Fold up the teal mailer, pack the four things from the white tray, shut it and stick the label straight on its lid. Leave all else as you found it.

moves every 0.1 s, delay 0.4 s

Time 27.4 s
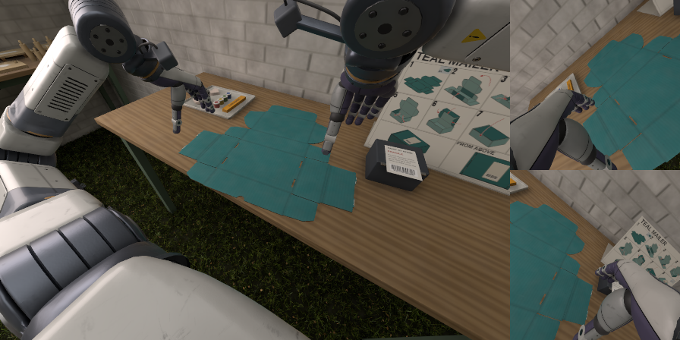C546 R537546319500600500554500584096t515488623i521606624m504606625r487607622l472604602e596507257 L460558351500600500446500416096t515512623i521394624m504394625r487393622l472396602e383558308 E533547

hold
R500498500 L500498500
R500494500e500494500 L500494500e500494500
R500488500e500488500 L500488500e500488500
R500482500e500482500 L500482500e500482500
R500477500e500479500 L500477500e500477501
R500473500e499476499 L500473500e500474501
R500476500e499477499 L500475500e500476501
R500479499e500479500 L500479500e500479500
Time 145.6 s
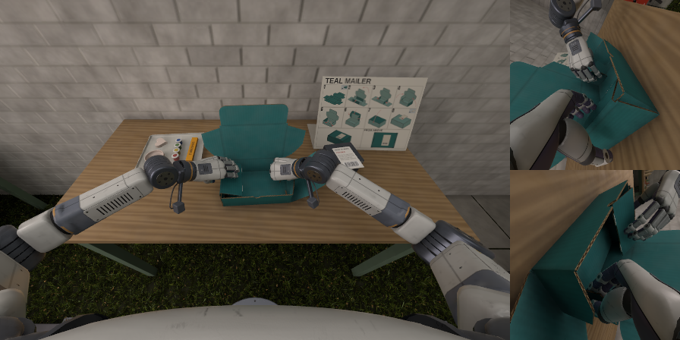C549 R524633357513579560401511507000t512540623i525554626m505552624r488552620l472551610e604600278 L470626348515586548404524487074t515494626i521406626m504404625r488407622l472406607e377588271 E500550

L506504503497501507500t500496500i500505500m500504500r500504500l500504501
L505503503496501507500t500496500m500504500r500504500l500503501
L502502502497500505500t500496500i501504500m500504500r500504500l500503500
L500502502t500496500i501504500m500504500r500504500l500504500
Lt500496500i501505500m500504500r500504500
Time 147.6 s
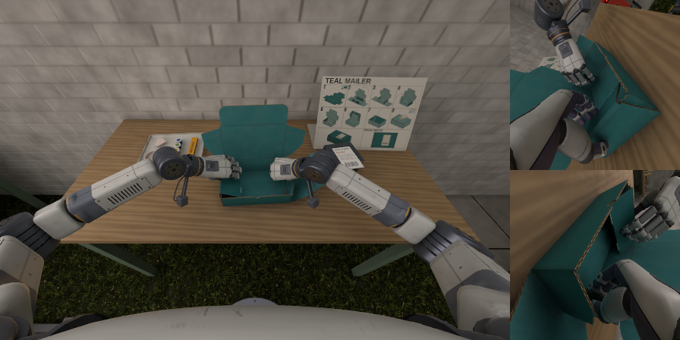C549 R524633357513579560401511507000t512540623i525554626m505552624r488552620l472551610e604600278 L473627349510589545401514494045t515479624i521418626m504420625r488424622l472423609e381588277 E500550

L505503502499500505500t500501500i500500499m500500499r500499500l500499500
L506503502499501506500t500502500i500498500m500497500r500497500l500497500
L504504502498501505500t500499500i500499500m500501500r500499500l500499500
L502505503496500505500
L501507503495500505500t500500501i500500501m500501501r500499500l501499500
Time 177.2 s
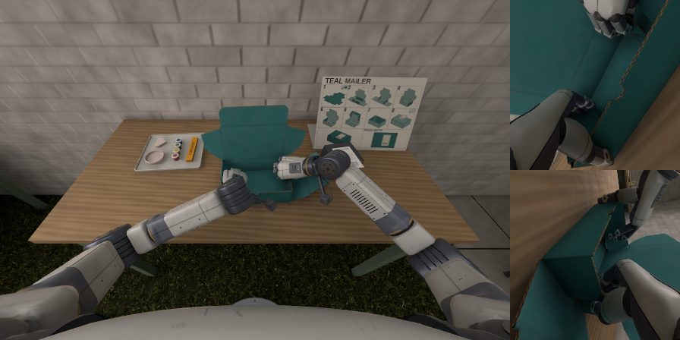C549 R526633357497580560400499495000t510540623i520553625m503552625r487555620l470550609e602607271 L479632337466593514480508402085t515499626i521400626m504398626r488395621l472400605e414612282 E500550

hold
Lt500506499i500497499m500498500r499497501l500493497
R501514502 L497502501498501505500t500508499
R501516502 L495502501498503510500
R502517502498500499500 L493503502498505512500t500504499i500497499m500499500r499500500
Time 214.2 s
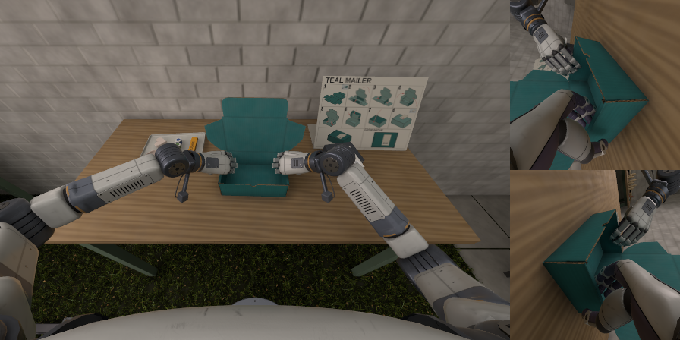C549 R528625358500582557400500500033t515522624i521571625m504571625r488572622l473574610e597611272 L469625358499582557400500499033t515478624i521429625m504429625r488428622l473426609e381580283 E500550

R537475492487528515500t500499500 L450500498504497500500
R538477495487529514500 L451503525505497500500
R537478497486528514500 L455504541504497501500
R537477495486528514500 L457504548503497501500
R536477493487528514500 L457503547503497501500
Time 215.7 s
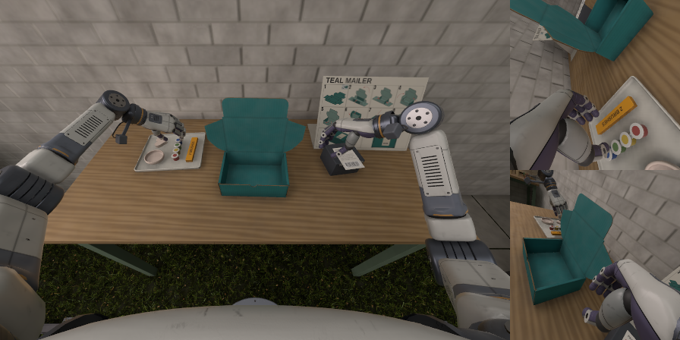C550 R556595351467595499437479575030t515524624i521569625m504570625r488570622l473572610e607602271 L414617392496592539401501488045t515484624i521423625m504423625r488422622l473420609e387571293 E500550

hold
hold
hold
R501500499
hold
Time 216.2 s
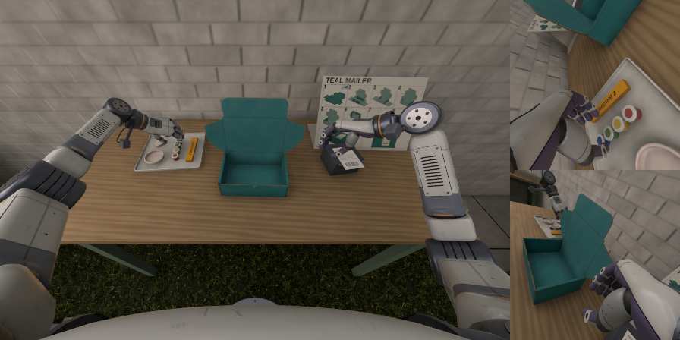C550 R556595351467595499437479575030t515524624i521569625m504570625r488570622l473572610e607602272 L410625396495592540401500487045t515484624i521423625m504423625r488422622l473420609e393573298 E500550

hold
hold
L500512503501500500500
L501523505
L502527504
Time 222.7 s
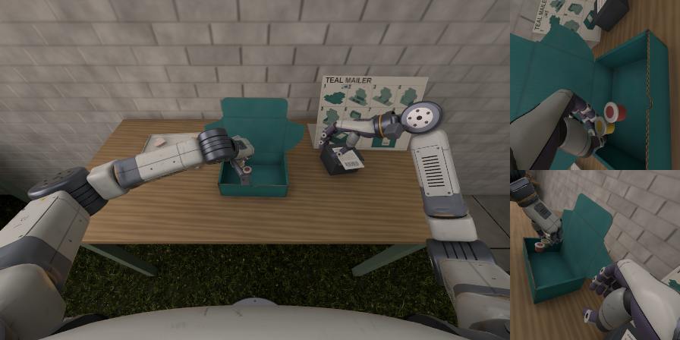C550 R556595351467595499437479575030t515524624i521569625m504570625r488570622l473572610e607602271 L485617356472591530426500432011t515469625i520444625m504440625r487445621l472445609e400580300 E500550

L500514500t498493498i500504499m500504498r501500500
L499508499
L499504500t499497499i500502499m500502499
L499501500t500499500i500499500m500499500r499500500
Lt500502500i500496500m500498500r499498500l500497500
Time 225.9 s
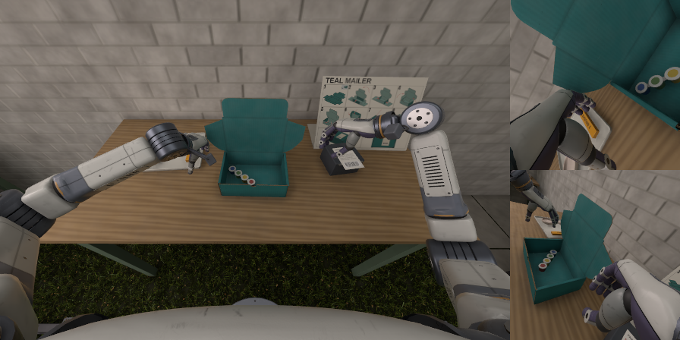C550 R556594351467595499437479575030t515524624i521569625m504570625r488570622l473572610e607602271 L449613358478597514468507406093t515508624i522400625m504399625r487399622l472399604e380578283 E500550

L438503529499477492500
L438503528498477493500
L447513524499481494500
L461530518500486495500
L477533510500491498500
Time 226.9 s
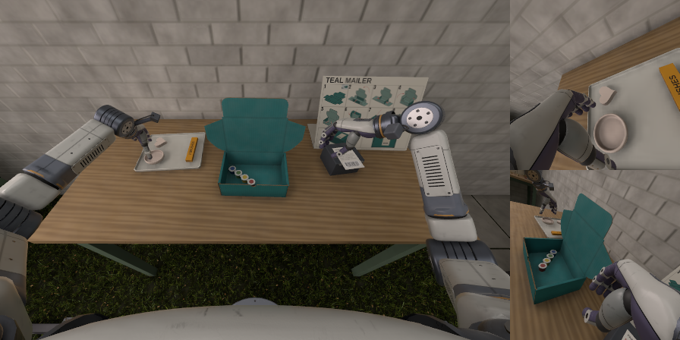C550 R556594351467595499437479575030t515524624i521569625m504570625r488570622l473572610e607602271 L390624384500600500542500409094t515508624i522399625m504399625r487398622l473400605e378577281 E500550

L501525502
L501530501
L501524500
L500516500
L500510500t500494500i499506500m500506500r500505500l500504502
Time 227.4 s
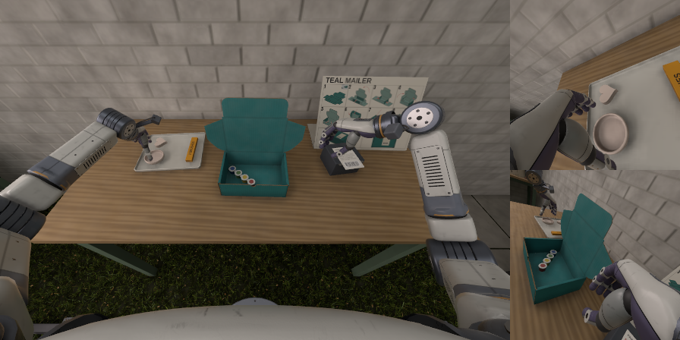C550 R556594351467595499437479575030t515524624i521569625m504570625r488570622l473572610e607602271 L390626384500600501542501409094t515508624i522399625m504399625r487398622l473400605e379578281 E500550

L500505500
Li500505500m500506500r500505500l500504502
Lt500495500i500505500m500506500r500505500l500504502
Lt500495500i500505500m500506500r500505500l500504502
Lt500495500i500505500m500505500r500505500l500504502
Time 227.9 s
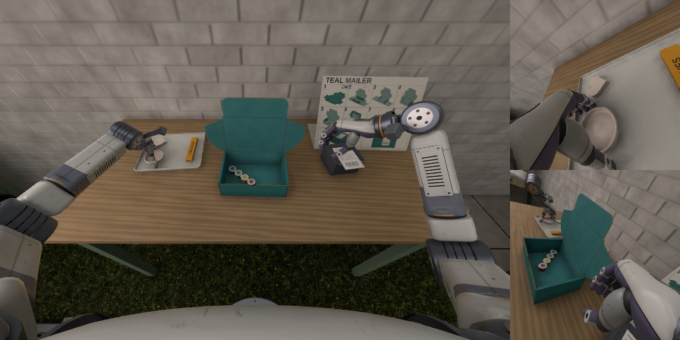C550 R556594351467595499437479575030t515524624i521569625m504570625r488570622l473572610e607602271 L390636384500600500542501409093t515508624i521400625m504399625r487399622l473400605e381582281 E500550

Lt500495500i500505500m500505500r500505500l500504501
Lt500498500i500505500m500505500r500505500l500505501
Lt500497500i500501500m500501500r500506500
Lt500492500i500502500
Lt500487500i500504500m500501500l500501500
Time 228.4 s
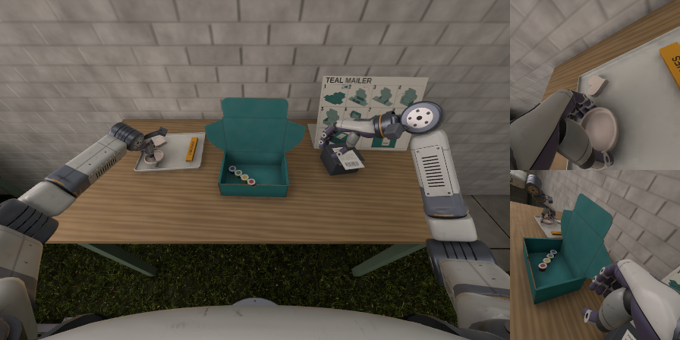C550 R556594351467595499437479575030t515524624i521569625m504570625r488570622l473572610e607602271 L390637384499600500542501409074t515498624i521409625m504409625r487407621l473407608e381582281 E500550

Lt500487500i500506500m500503500
L500499500t501487500i500508500m500506500r500502500l500502500
L500493500e497494501
L500485500i500508500
L500471500
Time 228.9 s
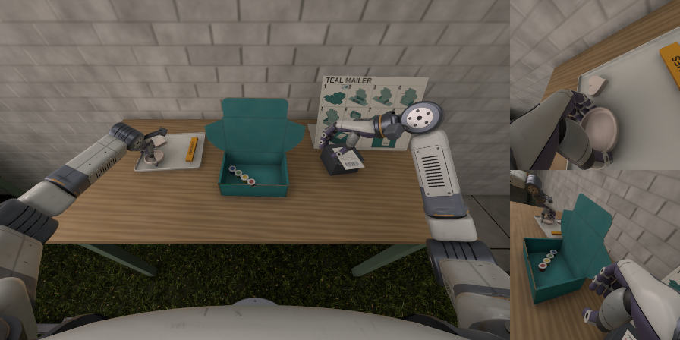C550 R556594351467595499437479575030t515524624i521569625m504570625r488570622l473572610e607602271 L390637384499600500542501409070t515496624i521411625m504410625r488415621l473413609e381582281 E500550

L500464499
L500473500
L500490500
hold
hold
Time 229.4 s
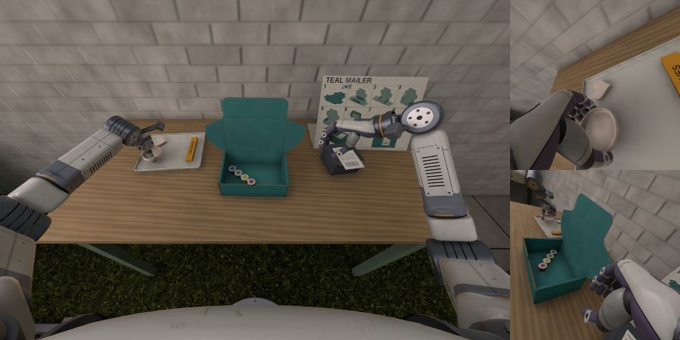C550 R556594351467595499437479575030t515524624i521569625m504570625r488570622l473572610e607602271 L390629384499600501542501409069t515496624i521412625m504411625r488417621l473415609e380579281 E500550

hold
L506476497500501499500
L514456494
L532460487500504500500
L550483480500506500500e498497499
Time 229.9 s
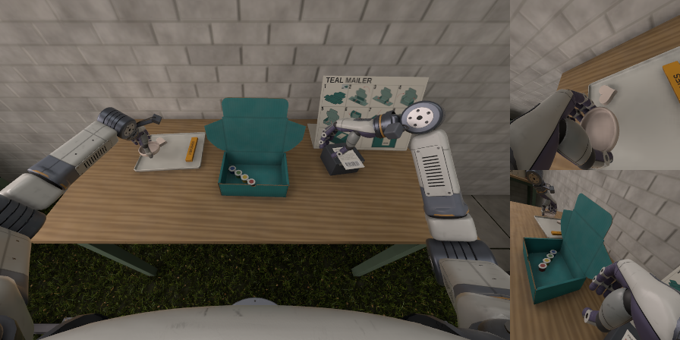C550 R556594351467595499437479575030t515524624i521569625m504570625r488570622l473572610e607602271 L390625384499600500542501409069t515496624i521412625m504411625r488417621l473415609e379577281 E500550

L560497476499507500500
L561500476499507500500
L562501476499507500500
L562500476500507500500
L562499475500506500500e514508512
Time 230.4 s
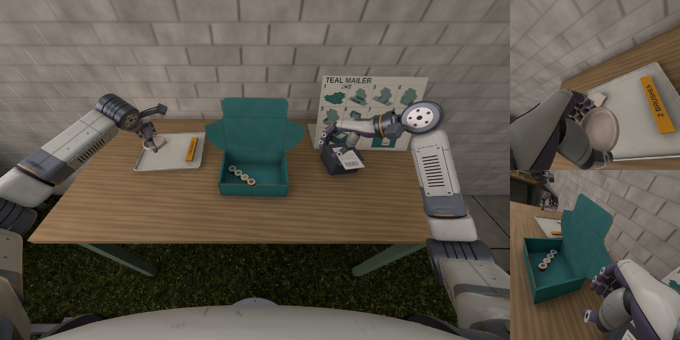C550 R556594351467595499437479575030t515524624i521569625m504570625r488570622l473572610e607602271 L402612380500600501538501407069t515496624i521412625m504411625r488417621l473415609e377574281 E500550

L562500475500507500500e517508515
L562500477499507499500e522509518
L562501480499507499500e527511521
L564500484500507500500e534510524
L564500489500507500500e539509526
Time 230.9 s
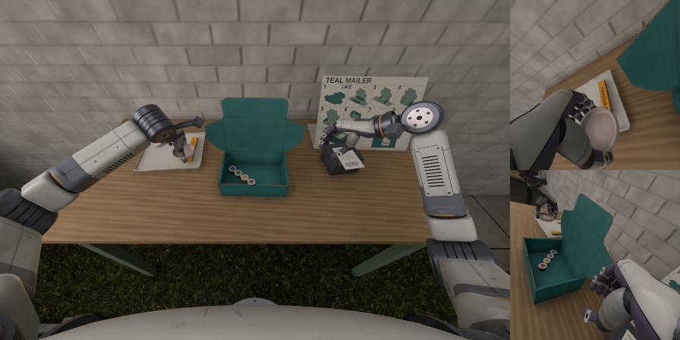C550 R556594351467595499437479575030t515524624i521569625m504570625r488570622l473572610e607602271 L437612365499600501526501403069t515496624i521412625m504411625r488417621l473415609e382578284 E500550

L565499493500507500500t499487500m501505499e543507526
L565500495499507500500e547506525
L566500496500508500500e549504523
L566501496500508500500e550502520
L565502496500507499500e551501517
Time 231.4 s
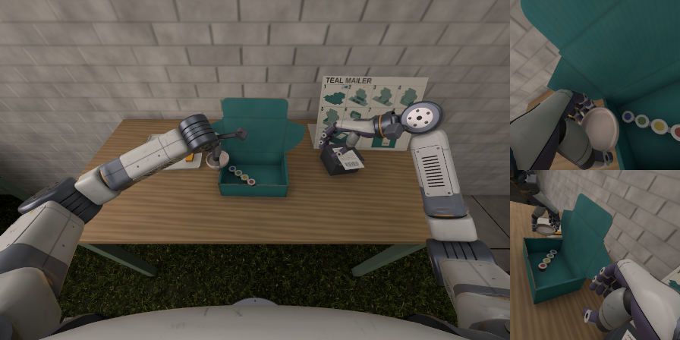C550 R556594351468595499437479575030t515524624i521569625m504570625r488570622l473572610e607602271 L469612357500600501514501401069t515496624i521412625m504411625r488417621l473415609e397583295 E500550

L561508497500506499500e549502512
L542528502500505500500t501487500i499508500m500505500
L522547507
L506551506
L500541502
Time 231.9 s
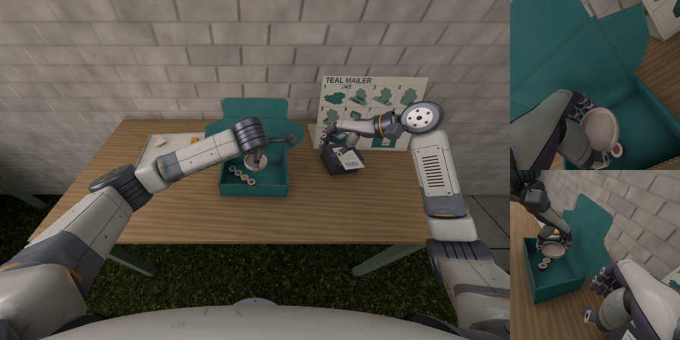C550 R556594351468595499437479575030t515524624i521569625m504570625r488570622l473572610e607602271 L499612355500600500502500400069t514496624i521412625m504411625r488417621l473415609e422585306 E500550

L498528500
L499519500e497505496
L500512500
L499507501t501490501i500506501m500504500
L499504500t500497500i500502500m500501500
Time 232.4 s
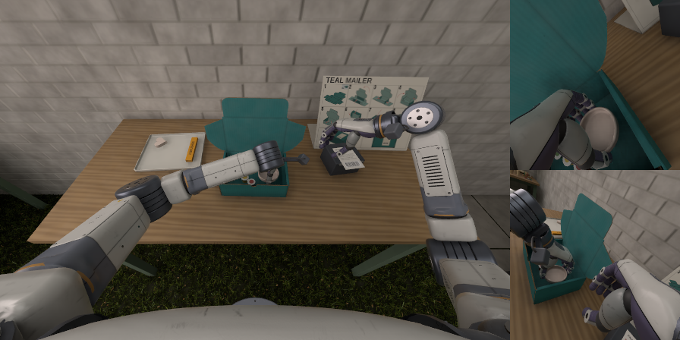C550 R556594351468595499437479575030t515524624i521569625m504570625r488570622l473572610e608602271 L511633357500600500497500400069t514496624i521412625m504411625r488417621l473415609e432592304 E500550

Lt500501500i500499500m500499500r500499500l500499500
Lt500503500i500497500m500497500r500496500l501500501
Lt500505500i500495500m500495500r500494500l500495500
Lt500508500i500492500m500492500r500487500l500489497
Lt500505500i500494500m500495500r500489500l499489496
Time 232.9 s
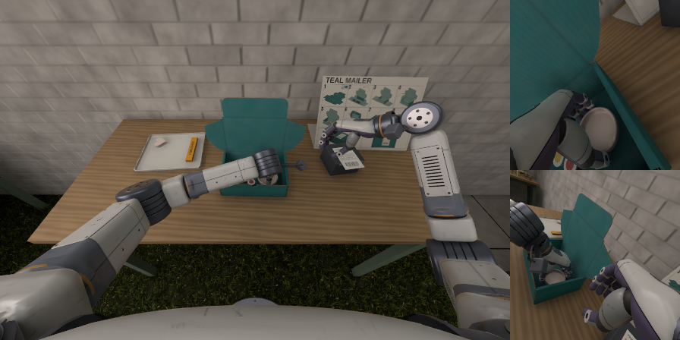C550 R556594351467595499437479575030t515524624i521569625m504570625r488570622l473572610e607602271 L511638357500600500497500400070t514496624i521411625m504410625r488417621l473415609e432594303 E500550

Li500497500m500498500
hold
Lt501499500
hold
hold
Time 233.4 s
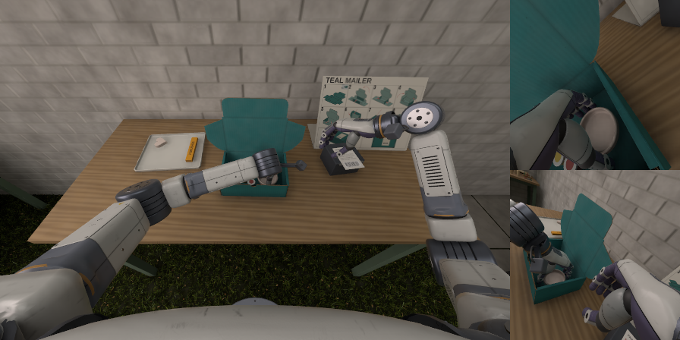C550 R556594351467595499437479575030t515524624i521569625m504570625r488570622l473572610e607602271 L511638357500600500497500400087t514504624i521402625m504402625r487404622l473404606e432594303 E500550

L500495500
L500488500
L500473500
L500459499
L500445495e500478513
L496444491t500494500i500505500m500505500r500505500l500501501e497477512
L474463492500500503500e479484505
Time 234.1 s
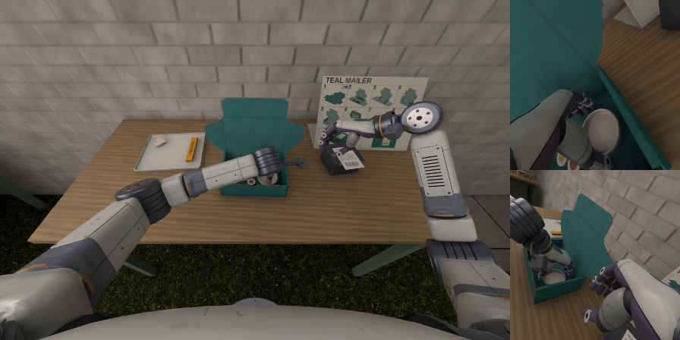C550 R556594351467595499437479575030t515524624i521569625m504570625r488570622l473572610e607602271 L511634357500600500497500400085t515503624i521402625m504403625r487403622l472402606e432593304 E500550

L449486496500499505500t500495500i500505500m500505500r500505500l500503501e460493495
L434501499500498506500t500498500i500501500m500501500r500503500l500504502e448498487
L432503499499499506500t500493500i500504500m500502500e447496483
L434503498499499507500t500497500i500502500m500501500e449493481
L434502499499499507500t500493500i500504500m500503500e450492478
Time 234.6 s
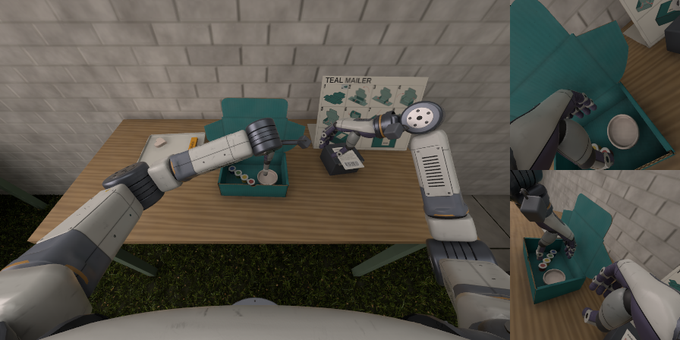C550 R556594351467594499437479575030t515524624i521569625m504570625r488570622l473572610e607602271 L504612354497600501497501400076t515498624i521407625m504407625r488407622l473404607e428584308 E500550

L435502502500499507500t500503500i500499500m500501500e454491477
L435502508500499506500i500499500e458489476
L439502518500499506500i500499500e466487480
L442502529500498506500
L446501537500499506500
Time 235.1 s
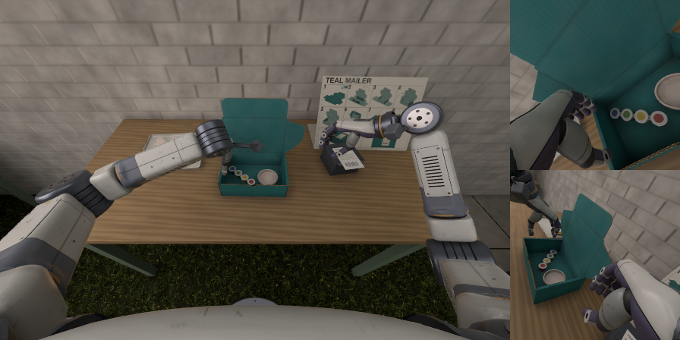C550 R556595351467594499437479575030t515524624i521569625m504570625r488570622l473572610e607602271 L470613353487599500500500400066t515492624i521411625m504410625r488409622l473408608e402582300 E500550

L447501541500499505500
L448501542500499505500
L448501542500499505500
L448501542500499505500e501490505
L449502542501499505500e504490508
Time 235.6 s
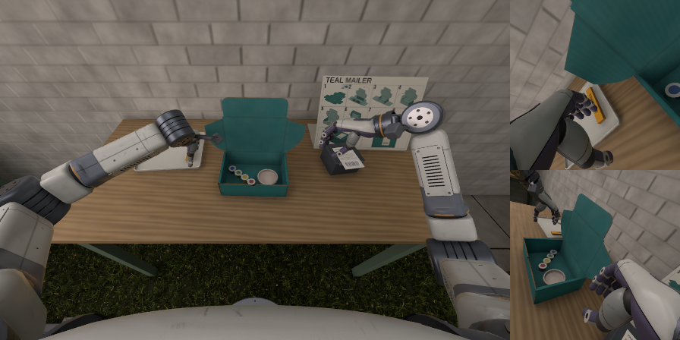C550 R556594351467595499437479575030t515524624i521569625m504570625r488570622l473572610e607602271 L439614366476597499502500400071t515496624i521410625m504410625r488409622l473408608e386576290 E500550

L449502542501499506500
L449502542501499506500
L449502542501499506500
L451504542501499505500
L460518534501500504500
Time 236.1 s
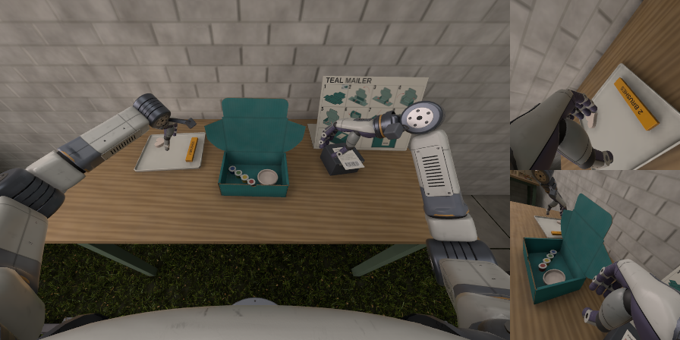C550 R556594351467595499437479575030t515524624i521569625m504570625r488570622l473572610e607602271 L412615388468595498504499400071t515496624i521410625m504410625r488409622l473408608e386572292 E500550

L472530524501500503500
L485526513
hold
L502502501501500501500
hold
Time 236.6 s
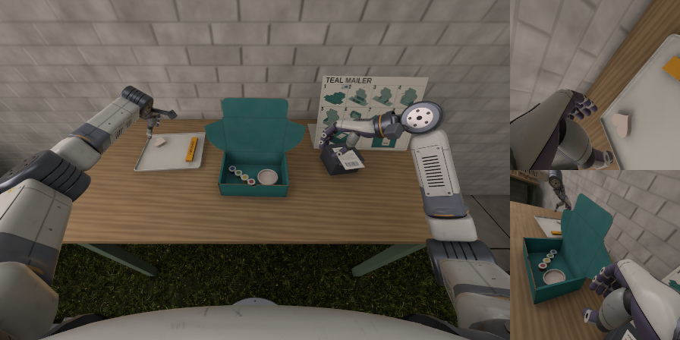C550 R556594351468595499437479575030t515524624i521569625m504570625r488570622l473572610e607602271 L388619407461592498505500400071t515496624i521410625m504410625r488409622l473408608e396569301 E500550

hold
L500513501
L501525501
L502529500
L502523501
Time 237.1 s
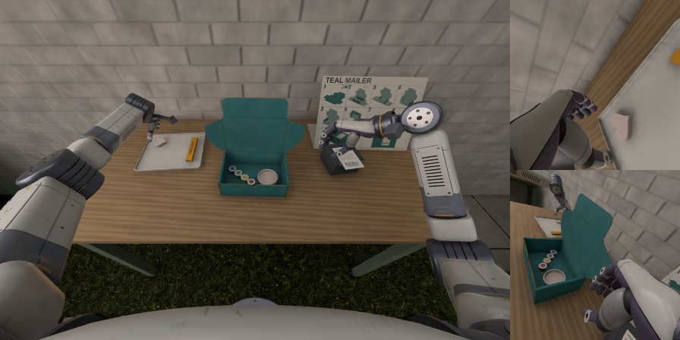C550 R556594351467595499437479575030t515524624i521569625m504570625r488570622l473572610e607602271 L386624409459591498505501400071t515496624i521410625m504410625r488409622l473408608e401571304 E500550

L500516500
L500510500t500495500i500505500m500505500r500505500l500507501
hold
Lt500495500i500505500m500505500r500505500l500506501
L500500500t500495500i500505500m500505500r500505500l500505500
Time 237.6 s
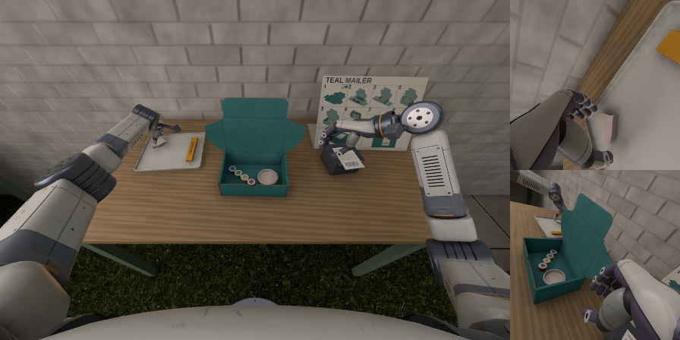C550 R556594351467595499437479575030t515524624i521569625m504570625r488570622l473572610e607602271 L386634409459591498505501400071t515496624i521410625m504410625r488409622l473408608e405574305 E500550

Lt500496500i500505500m500505500r500505500l500505500
Lt500496500i500505500m500505500r500505500
Lt500496500i500505500m500505500r500505500l500504500
Lt500501500i500499500m500505500r500505500l500504500
Li500499500m500505500r500505500l500505500
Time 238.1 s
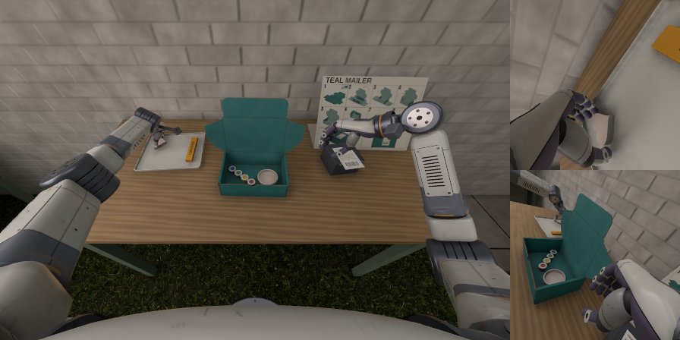C550 R556594351467595499437479575030t515524624i521569625m504570625r488570622l473572610e607602271 L386636409459591498505501400057t515490624i521417625m504417625r488416622l473417609e407575305 E500550

Lm500505500r500505500l500504500
Lm500502500r500505500l500504500
Lt500494500i500502500m500500499r500501500l499500500
Lt500489499i500505499m500500499
Lt500486499i500506500m500502500r500499500l500498500
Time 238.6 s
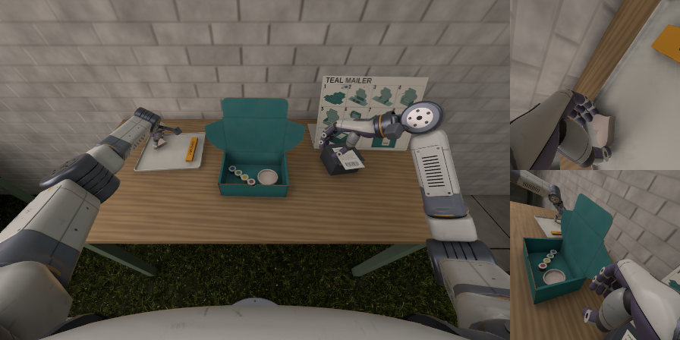C550 R556594351467595499437479575030t515524624i521569625m504570625r488570622l473572610e607602271 L386636409459591498505501400053t515490624i521418625m504424625r488424622l473424609e407575305 E500550

L500499500t500489499m500503500
L500493500t501489499i500508499m500506499r500502500l500501500
L500485500i500509499l500502500
L500472500t501489499i499510499r500502500
L500464500i499510499m500501500e485483498
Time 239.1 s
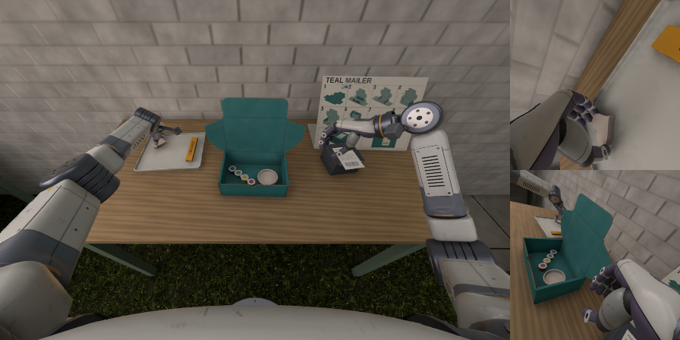C550 R556594351467595499437479575030t515524624i521569625m504570625r488570622l473572610e607602271 L386636409459591498505501400050t515487624i521419625m504424625r488426622l472425609e407575305 E500550

L500473500e490487499
hold
hold
hold
L500500500
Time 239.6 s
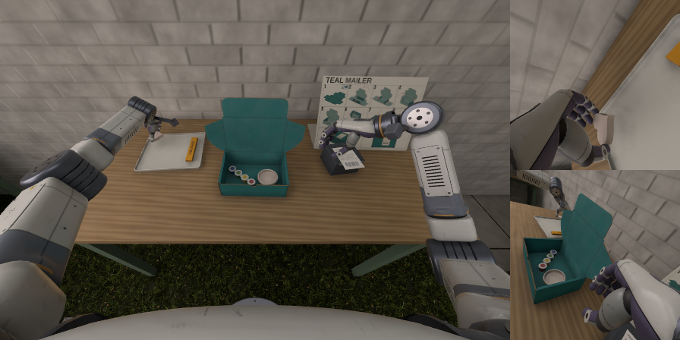C550 R556594351467595499437479575030t515524624i521569625m504570625r488570622l473572610e607602271 L386625409459591499505501400047t515486624i521419625m504428624r488428622l473426609e402571304 E500550

L503486498
L507463494
L518457484
L534473470500501500500
L546493459
